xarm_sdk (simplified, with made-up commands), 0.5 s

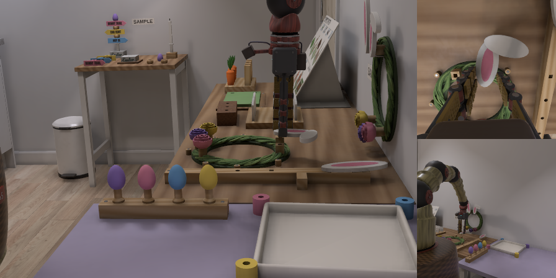R 757 285 880, -3 0 -100, -10 -100 0, 38. Base. Camera 639 -946 1196, -4 96 -27, 100 3 -4
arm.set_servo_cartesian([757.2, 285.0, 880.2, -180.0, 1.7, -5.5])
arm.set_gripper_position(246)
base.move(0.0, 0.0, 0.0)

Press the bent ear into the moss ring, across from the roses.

arm.set_servo_cartesian([755.9, 285.2, 862.6, -180.3, 2.1, -5.6])
arm.set_gripper_position(193)
base.move(-0.1, -0.2, 0.0)
